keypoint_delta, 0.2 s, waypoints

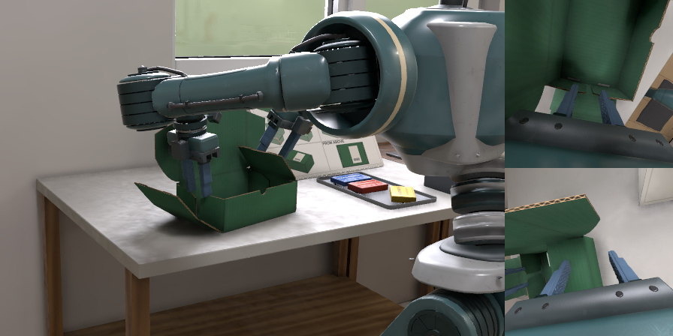R 57 343 1585, -44 89 11, 67 25 70, 70. L -101 384 1399, 12 99 12, 70 0 -71, 39. Base. Camera 465, 1 23 97, 100 -3 0

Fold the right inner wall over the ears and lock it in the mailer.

R485506478498504523506488533 L499510501505500494499501501 B499499500
